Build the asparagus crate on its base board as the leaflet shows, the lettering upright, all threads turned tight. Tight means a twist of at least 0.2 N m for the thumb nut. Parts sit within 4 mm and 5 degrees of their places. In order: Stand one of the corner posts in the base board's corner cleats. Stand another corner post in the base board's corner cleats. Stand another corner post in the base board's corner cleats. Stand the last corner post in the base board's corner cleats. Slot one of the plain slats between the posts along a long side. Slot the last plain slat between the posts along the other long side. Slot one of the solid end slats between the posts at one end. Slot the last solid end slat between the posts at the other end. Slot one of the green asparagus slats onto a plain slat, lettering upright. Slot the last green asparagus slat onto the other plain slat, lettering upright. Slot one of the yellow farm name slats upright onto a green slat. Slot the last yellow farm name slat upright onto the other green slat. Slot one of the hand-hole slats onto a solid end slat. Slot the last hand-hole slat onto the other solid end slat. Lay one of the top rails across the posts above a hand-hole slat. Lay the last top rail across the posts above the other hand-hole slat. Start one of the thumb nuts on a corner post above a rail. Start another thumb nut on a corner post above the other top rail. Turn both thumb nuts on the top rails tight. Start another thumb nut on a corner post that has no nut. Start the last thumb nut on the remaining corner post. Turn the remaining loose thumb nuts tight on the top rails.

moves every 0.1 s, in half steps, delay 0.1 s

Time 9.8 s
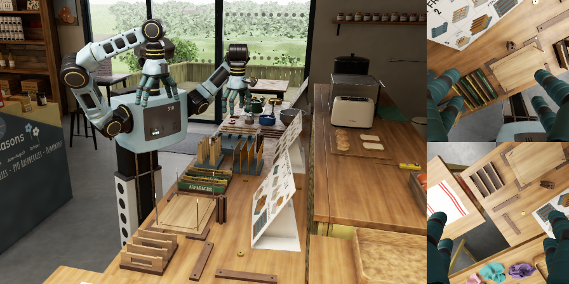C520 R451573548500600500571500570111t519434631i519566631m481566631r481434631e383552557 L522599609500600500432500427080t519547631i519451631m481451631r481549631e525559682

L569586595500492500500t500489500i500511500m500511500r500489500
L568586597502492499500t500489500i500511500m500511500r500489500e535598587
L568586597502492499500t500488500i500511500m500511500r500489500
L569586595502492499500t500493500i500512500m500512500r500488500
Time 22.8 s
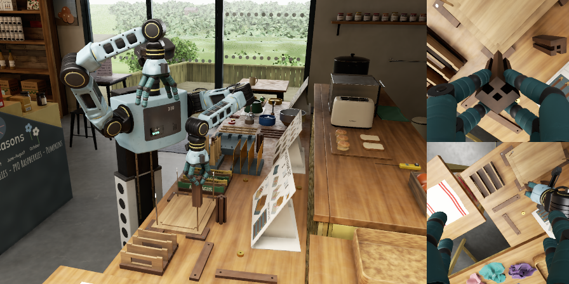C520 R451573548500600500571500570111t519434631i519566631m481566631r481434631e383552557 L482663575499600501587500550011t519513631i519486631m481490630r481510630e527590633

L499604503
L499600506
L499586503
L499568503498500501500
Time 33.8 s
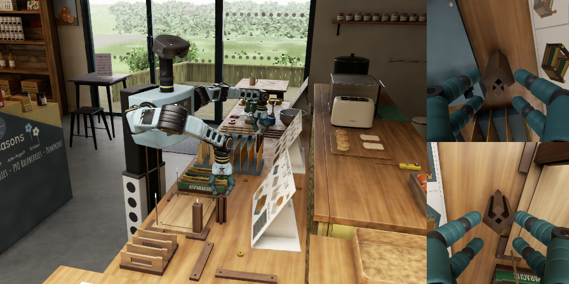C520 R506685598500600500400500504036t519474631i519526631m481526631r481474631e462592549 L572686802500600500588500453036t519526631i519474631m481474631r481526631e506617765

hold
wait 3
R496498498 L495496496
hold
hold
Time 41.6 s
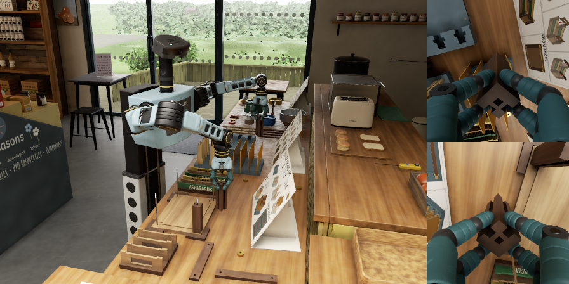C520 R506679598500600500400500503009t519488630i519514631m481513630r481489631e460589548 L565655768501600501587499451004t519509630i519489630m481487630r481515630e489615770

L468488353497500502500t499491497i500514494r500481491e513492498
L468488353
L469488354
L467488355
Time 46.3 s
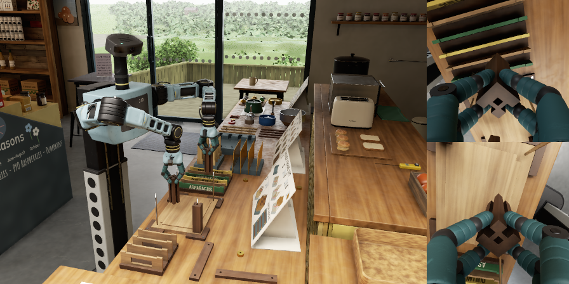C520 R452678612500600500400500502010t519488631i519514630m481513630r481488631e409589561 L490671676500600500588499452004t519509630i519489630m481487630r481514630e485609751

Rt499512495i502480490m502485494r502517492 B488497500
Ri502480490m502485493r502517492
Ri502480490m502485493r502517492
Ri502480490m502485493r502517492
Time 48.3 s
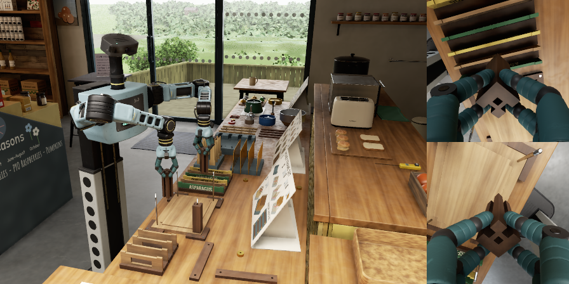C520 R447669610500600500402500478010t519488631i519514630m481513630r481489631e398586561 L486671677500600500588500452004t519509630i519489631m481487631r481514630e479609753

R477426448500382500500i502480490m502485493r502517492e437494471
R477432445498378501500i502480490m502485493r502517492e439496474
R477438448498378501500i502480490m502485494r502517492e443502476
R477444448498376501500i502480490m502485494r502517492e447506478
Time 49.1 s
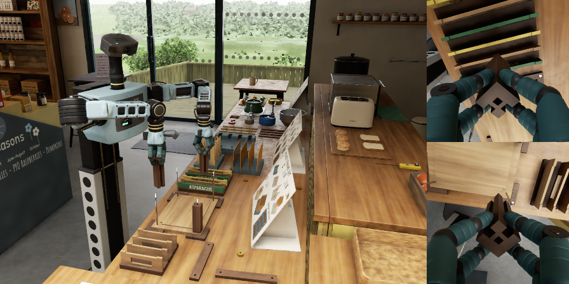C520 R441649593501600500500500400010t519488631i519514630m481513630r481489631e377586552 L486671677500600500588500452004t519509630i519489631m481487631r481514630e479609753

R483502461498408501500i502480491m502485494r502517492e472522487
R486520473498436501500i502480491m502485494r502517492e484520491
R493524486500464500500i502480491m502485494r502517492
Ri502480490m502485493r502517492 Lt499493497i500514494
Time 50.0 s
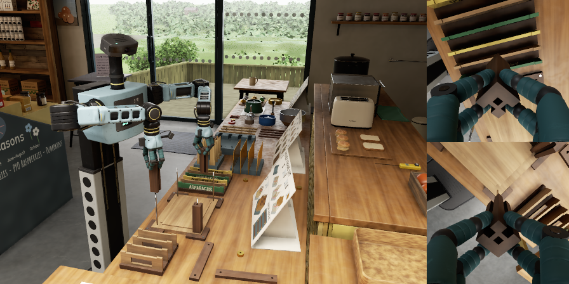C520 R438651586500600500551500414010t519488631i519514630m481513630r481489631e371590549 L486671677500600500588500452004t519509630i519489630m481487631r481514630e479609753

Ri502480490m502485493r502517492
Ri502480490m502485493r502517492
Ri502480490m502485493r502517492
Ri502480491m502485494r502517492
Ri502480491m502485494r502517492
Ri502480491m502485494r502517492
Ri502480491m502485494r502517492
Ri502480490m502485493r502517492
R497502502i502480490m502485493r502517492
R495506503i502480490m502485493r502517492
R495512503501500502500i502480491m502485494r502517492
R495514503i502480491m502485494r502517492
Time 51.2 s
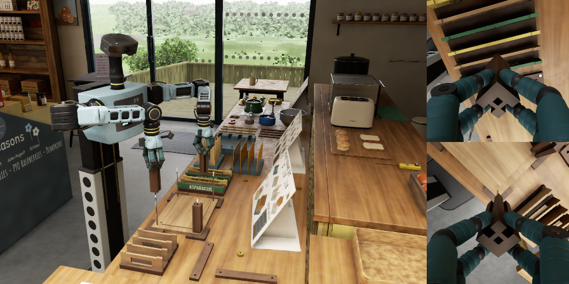C520 R438651586500600500551500414010t519488631i519514630m481513630r481488631e371590549 L486671677500600500588500452004t519509630i519489630m481487631r481514630e479609753

R497516502i502480491m502485494r502517492
R497518502i502480491m502485494r502517492
R498518501i502480491m502485494r502517492
Ri502480490m502485493r502517492
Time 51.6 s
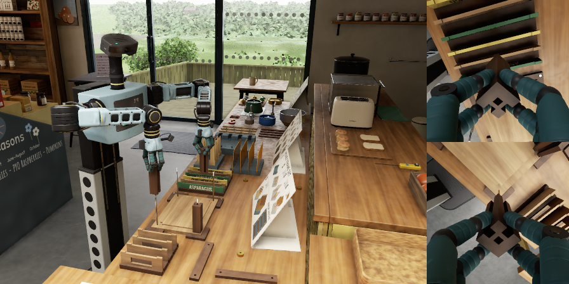C520 R438654587500600501551501414010t519488631i519514630m481513630r481489631e371591549 L486671677500600500588500452004t519509630i519489630m481487631r481514630e479609753

Ri502480491m502485494r502517492
Ri502480491m502485494r502517492
Ri502480491m502485494r502517492
Ri502480491m502485494r502517492
Ri502480491m502485494r502517492
R497512499i502480491m502485494r502517492
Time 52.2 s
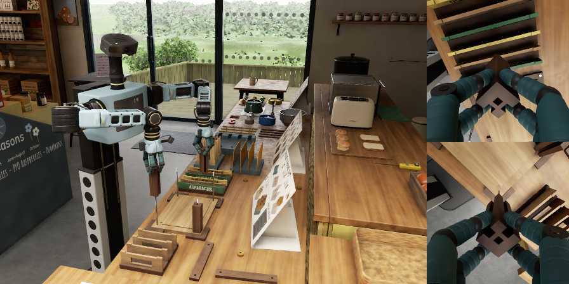C520 R438656587500600501551501414010t519488631i519514630m481513630r481489631e372592549 L486671677500600500588500452004t519509630i519489630m481487631r481514630e479609753

R497528499i502480491m502485494r502517492
R498554501i502480490m502485493r502517492
R498578501i502480490m502485493r502517492
R497594502i502480491m502485494r502517492e517530496
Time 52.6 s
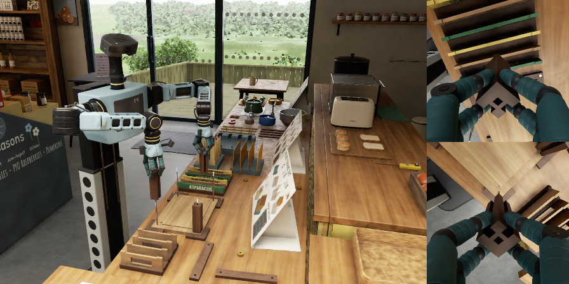C520 R438661587499600501551501414010t519488631i519514630m481513630r481489631e372593548 L486671677500600500588500452004t519509630i519489630m481487631r481514630e479609753

R496602501i502480491m502485494r502517492e521532498
R496604501i502480491m502485494r502517492e524534500
R496604501i502480491m502485494r502517492e524534500
R497590502i502480491m502485494r502517492
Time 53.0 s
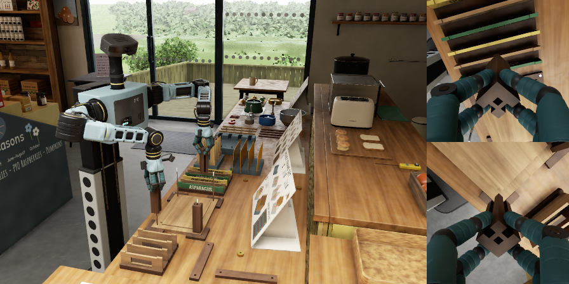C520 R438678587499600500551501414010t519488631i519514630m481513630r481489631e376598548 L486671677500600500588500452004t519509630i519489630m481487631r481514630e479609753

R497572502i502480491m502485494r502517492
R498552501i502480490m502485493r502517492
R497540502i502480490m502485493r502517492
R498524501i502480490m502485493r502517492
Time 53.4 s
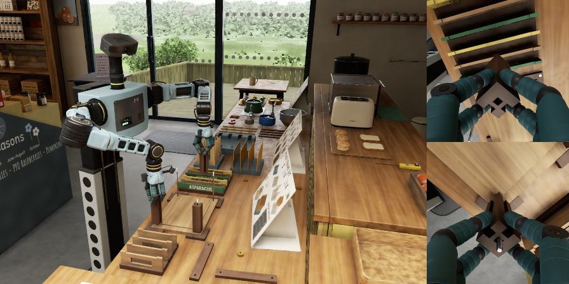C520 R438690587499600500551501414010t519488631i519514630m481513630r481489631e379603548 L486671676500600500588500452004t519509630i519489630m481487631r481514630e479609753

R498512501i502480490m502485493r502517492
Ri502480491m502485494r502517492
Ri502480491m502485494r502517492
Ri502480491m502485494r502517492
Ri502480490m502485493r502517492
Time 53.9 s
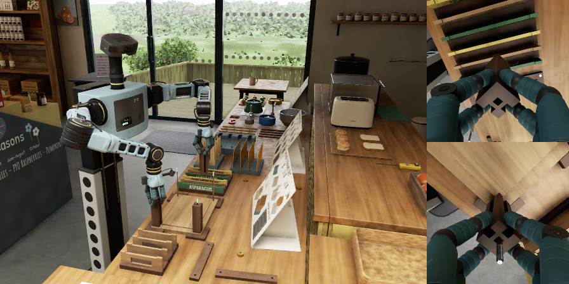C520 R438692587500600500551501414011t519487631i519515631m481514631r481488631e380604548 L486671677500600500588500452004t519509630i519489630m481487631r481514630e479609753

Rt499507497i501488495m501491496r501510496
Rt500501499i500498499m500498499r500502499
Rt500498500i500502500m500502500r500498500
R498500501t500496500i500503500m500504500r500496500
Rt500492500i500507500m500508500r500491500
Rt500489500i500511500m500511500r500488500
Rt500492500i500507500m500508500
Rt500496500i500503500m500503500r500495500
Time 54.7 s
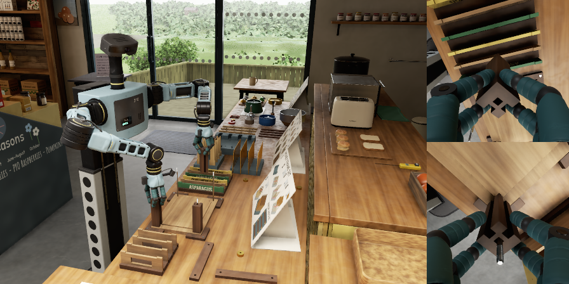C520 R438692587500600500551501414029t519478631i519523631m481523631r481479631e380604548 L486671677500600500588500452004t519509630i519489630m481487631r481514630e479609753

R497492502 L493494497500496500500
R498474501 L483486490500488500500
R497448499 L469470475500474500500
R498414494 L450452459500456500500
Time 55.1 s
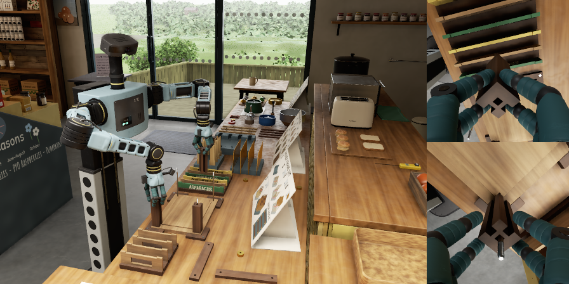C520 R438690587500600501551501414032t519476631i519525631m481524631r481476631e379604548 L485670676500600500590500456004t519509630i519489630m481487631r481514630e479608752

R495400479500508500500t500504500i500496500m500496500r500505500 L433436444500440500500
R494416448500522500500 L422426435500428500500
R490454417500534500500t500504500i500496500m500496500r500505500e441488492 L415422427500422500500
R488502392500544500500t500504500i500496500m500496500r500505500e444506492 L411422425500418500500
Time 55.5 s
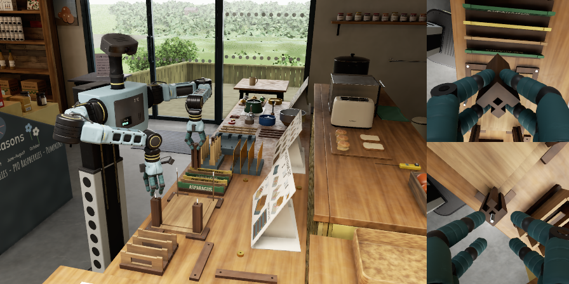C520 R437676582500600501545500411026t519479631i519522631m481521631r481479631e373600547 L474660667501600500599499487004t519509631i519489630m481487631r481514630e483606744

R487542381498550501500t500504500i500496500m500496500r500504500e457518493 L408428425498418501500e520452394
R486564376498552501500t500504500i500496500m500496500e469526494 L408442425498418501500e513452390
R485574375498554501500i500496499m500496499r500505499e481528496 L418464432498426501500
R485576375498554501500i500499500m500499500r500501500 L440494451499444503500
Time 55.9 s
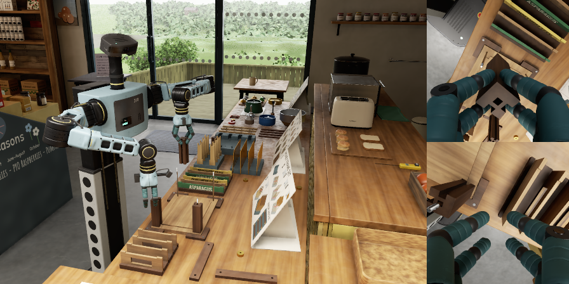C520 R436682563500600501519501402017t519483631i519517631m481517631r481483631e365602546 L460649654502600500594499533004t519509631i519489630m481487631r481514630e487598728

R486576376497554499500t500503499i500495499m500495499r500505498 L464514471499466503500
R487574381497552499500t500500501i500500501m500500501r500499501 L482516488
R488566392496546498500 L493510497498494501500
R491552415496536498500r500498501
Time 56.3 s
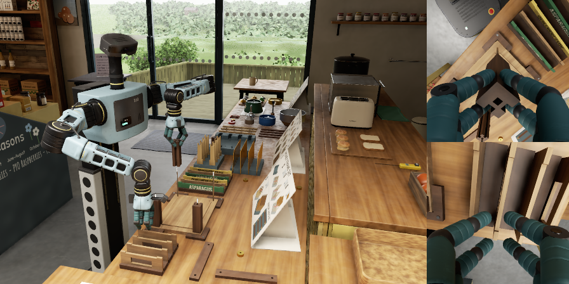C520 R433695543499600502490501401013t519485631i519515631m481514630r481486630e364606546 L454650649501600501586499551004t519509631i519489630m481487631r481514630e487596718

R491536441497526499500t500499500r500499500 L498500504
R495520467
R498508487497506499500
hold
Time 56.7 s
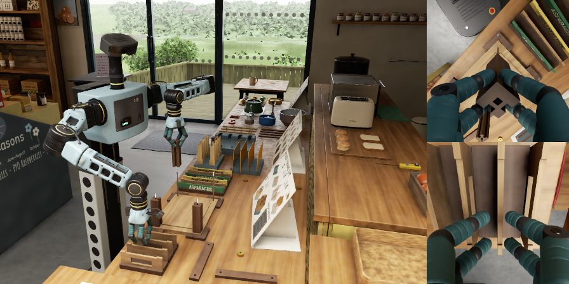C520 R432701533500600501476501403016t519484631i519516631m481516631r481484631e366609546 L454651649501600500586499551004t519509631i519489630m481487631r481514630e487596718

hold
hold
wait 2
L501500504
R499498506
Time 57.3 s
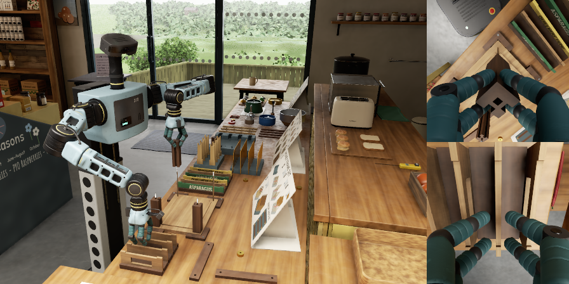C520 R432701533500600500475500403016t519484631i519516631m481516631r481484631e366609546 L454651649500600500586500551004t519509631i519489630m481487631r481514630e487596718

hold
hold
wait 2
L499504506501502502500
L496510508
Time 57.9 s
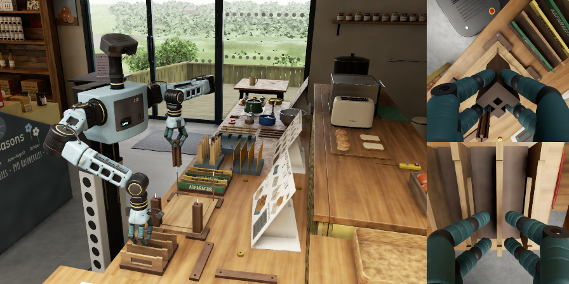C520 R432701533500600500475500403016t519484631i519516631m481516631r481484631e366609546 L454651649500600500586500551004t519509631i519489630m481487631r481514630e487596718

L496514508501502502500
L497514507
L498516504
L499518503
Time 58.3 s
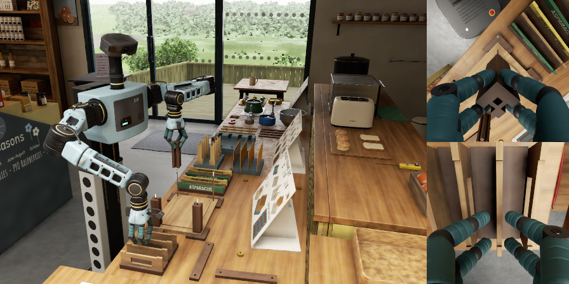C520 R432701533500600500475500403016t519484631i519516631m481516631r481484631e366609546 L454653650500600501586500550004t519509631i519489630m481487631r481514630e487597718

L498514501
hold
L498502504
hold
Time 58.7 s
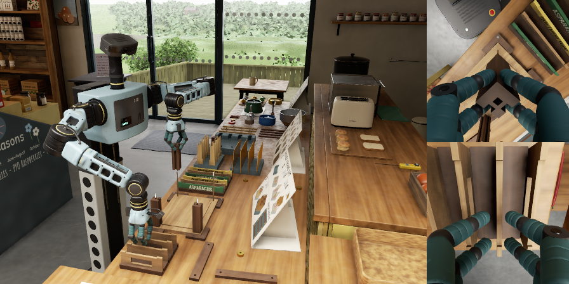C520 R432701533500600500475500403016t519484631i519516631m481516631r481484631e366609546 L454655650500600501587500550004t519509631i519489630m481487631r481514630e487598718

hold
hold
L499516503
L499534503
L499560503
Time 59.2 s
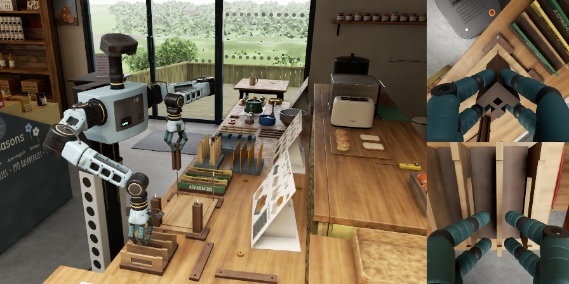C520 R432701533500600500475500403016t519484631i519516631m481516631r481484631e366609546 L454656650500600501587500550004t519509631i519489630m481487631r481514630e487599718

L499580503
L499596503
L499604503
L498606504
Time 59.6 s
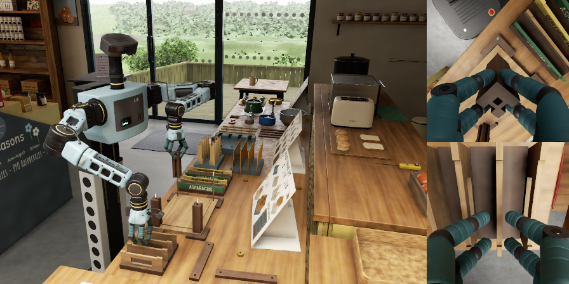C520 R432701533500600500475500403016t519484631i519516631m481516631r481484631e366609546 L454668650499600501587500550004t519509631i519489630m481487631r481514630e488604717

L498602504
L497586502
L499568503e498526489
L499550503e499518496
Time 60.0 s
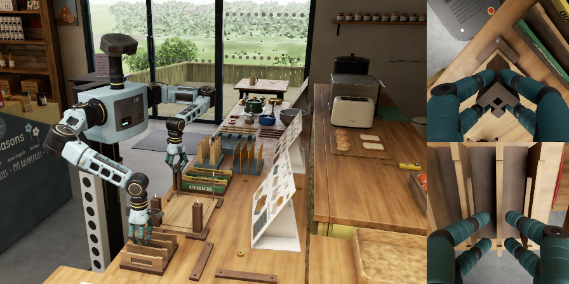C520 R432701533500600500475500403016t519484631i519516631m481516631r481484631e366609546 L454684650499600501587500550004t519509631i519489630m481487631r481514630e488613716

L499536503
L497522502
hold
hold
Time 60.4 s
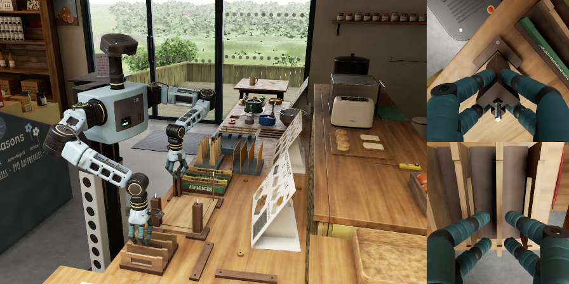C520 R432701533500600500475500403016t519484631i519516631m481516631r481484631e366609546 L454692650499600501587500550004t519509631i519489630m481487631r481514630e488615715

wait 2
Lt500497499i500507498m500510496r500489496
Lt500499500i500499500m500499500r500499500
Lt500502500i500498500m500498500r500502500
Lt500504500i500496500m500496500r500504500
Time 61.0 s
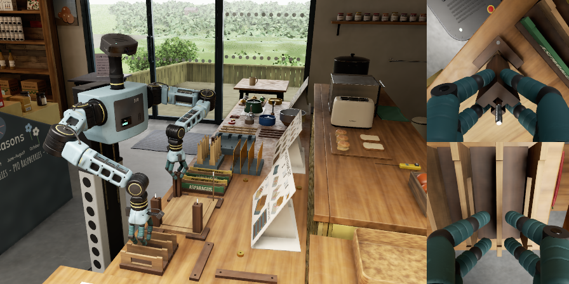C520 R432701533500600500475500403016t519484631i519516631m481516631r481484631e366609546 L453692650500600501587500550005t519510631i519489631m481486631r481515630e488616715

Lt500513500i500489500m500490500r500511500
Lt499515500i500487500m500488500r500514500
Lt499511500i500491500r500510500
Lt500504500m500498500r500501500
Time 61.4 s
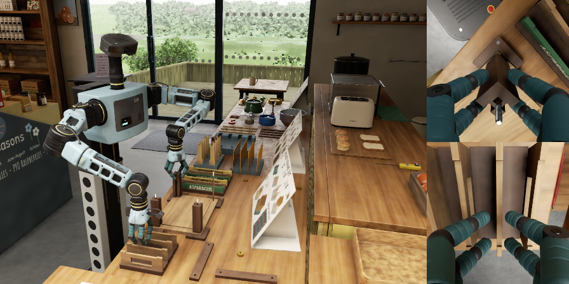C520 R432701533500600500475500403016t519484631i519516631m481516631r481484631e366609546 L453692650500600501587500550025t519521631i519480631m481478631r481524631e488616715

hold
Lt500499500
L499490503
L499474503
L501446504
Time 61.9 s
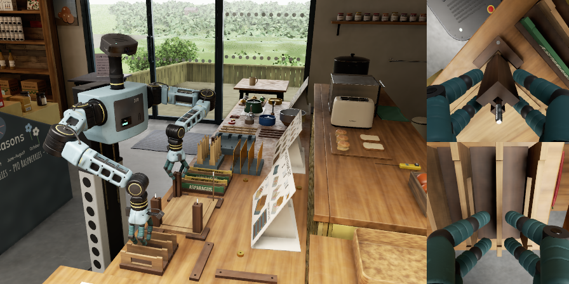C520 R432701533500600500475500403016t519484631i519516631m481516631r481484631e366609546 L453691650500600501587500550033t519525631i519476631m481475631r481525631e488616715

L502414506
L514396517498496501500t500502500i500498500m500498500r500501500
L531390535498492501500
L551408557498484501500
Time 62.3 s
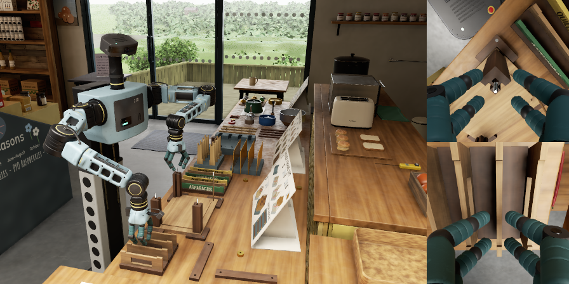C520 R432701533500600500475500403016t519484631i519516631m481516631r481484631e366609546 L455678651500600500586500551034t519525631i519475631m481475631r481525631e488610718

R499496503 L571442580497478499500
L584472595496474501500e467486636
Re504496499 L589494606496472501500
L588502612496470501500
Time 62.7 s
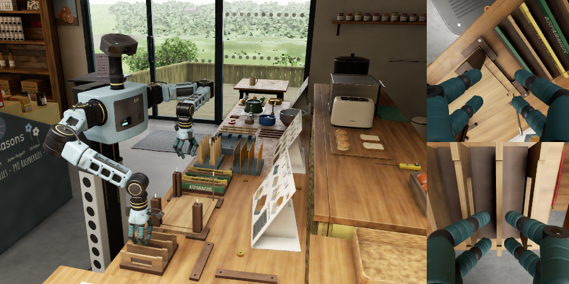C520 R432701533500600500475500403016t519484631i519516631m481516631r481484631e366610546 L466669663499600498579502561036t519526631i519474631m481474631r481525631e486606735

L585506614496468501500
L581508619496468501500
L577508621496468501500
L572508625496468501500
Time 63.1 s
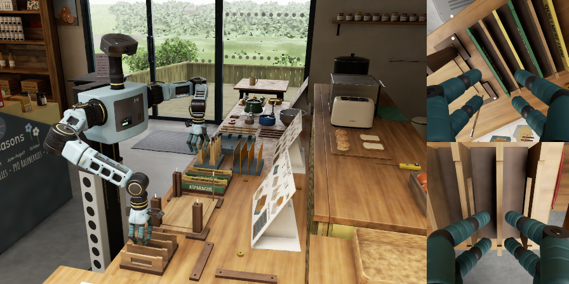C520 R432700533500600500475500403016t519484631i519516631m481516631r481484631e366609546 L480670681499600494568505573037t519526631i519474631m481474631r481525631e475607758

L567508628498466501500
L560508631497466502500
L555508634497466502500
L549508636497466502500
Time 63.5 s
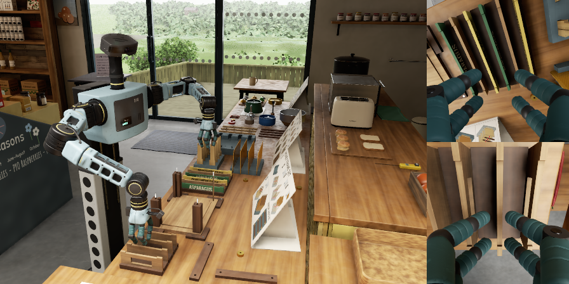C520 R432700533500600500475500403016t519484631i519516631m481516631r481484631e366609546 L491671701499600491553508584037t519526631i519474631m481474631r481525631e460609773

L543508638497466502500
L537508640497468502500e417510534
L532508640497468502500e421516529
L526508642495468503500
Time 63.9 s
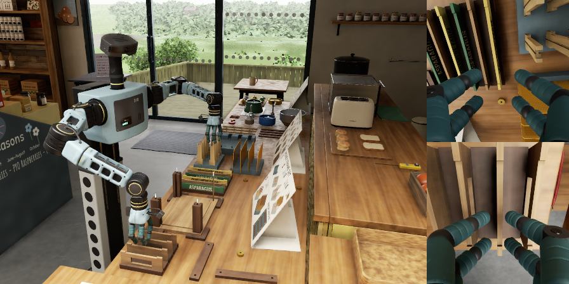C520 R432700533500600500475500403016t519484631i519516631m481516631r481484631e366609546 L499672723499599488537512592037t519526631i519474631m481474631r481525631e445610781

L520508644495468503500
L513508644496468505500
L508508644498468504500
L501508644498468504500e458508506
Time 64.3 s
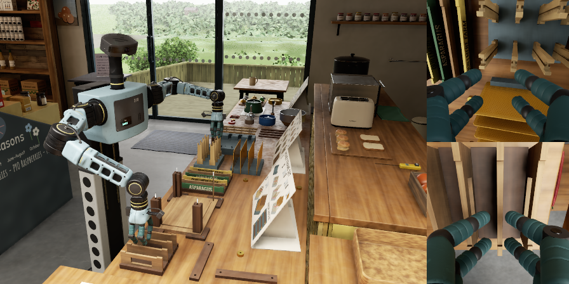C520 R432700533500600500475500403016t519484631i519516631m481516631r481484631e366609546 L502673745499599484520516597037t519526631i519474631m481474631r481525631e434612785

L495508643496468505500
L490508642496468505500
L485510643496470505500
L483522635498472504500e484502501
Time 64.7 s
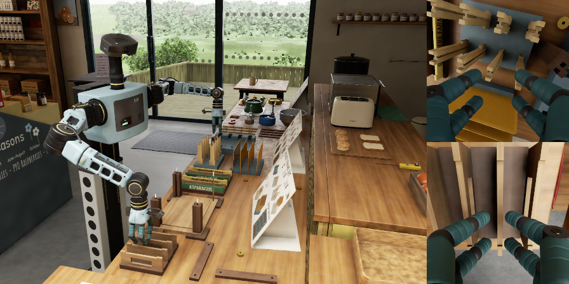C520 R432700533500600500475500403016t519484631i519516631m481516631r481484631e366609546 L502675768499598481502519598037t519526631i519474631m481474631r481525631e427613786

L484540619498476504500e497508499
L487554591499480503500e506512498
L490556557
L493546529
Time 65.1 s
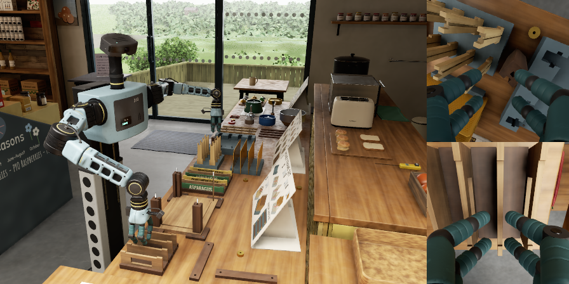C520 R432700533500600500475500403016t519484631i519516631m481516631r481484631e366609546 L501681786499598478489522597037t519526631i519474631m481474631r481525631e426614786

hold
hold
hold
hold
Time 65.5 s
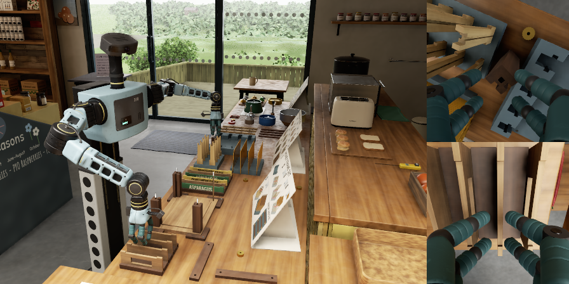C520 R433700533500600500475500403016t519484631i519516631m481516631r481484631e367609546 L500686789500598479487521597037t519526631i519474631m481474631r481525631e427615786

hold
hold
hold
L496498498
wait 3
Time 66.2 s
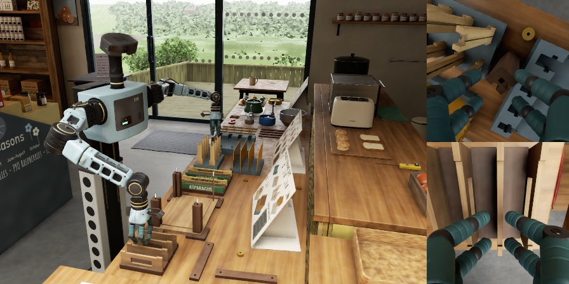C520 R432700533500600500475500403016t519484631i519516631m481516631r481484631e366608546 L500686789500598479487520597037t519526631i519474631m481474631r481525631e427615786

L497512499
L497524499
L499536498
L500542500500498500500
L498542501
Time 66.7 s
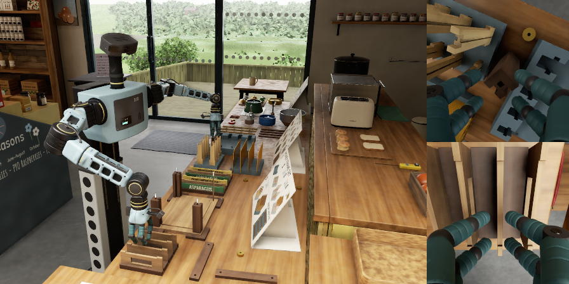C520 R432700533500600500475500403016t519484631i519516631m481516631r481484631e366608546 L500689788500598479487521597037t519526631i519474631m481474631r481525631e428615785

L497538502
L496524501500500500500
hold
L497502499
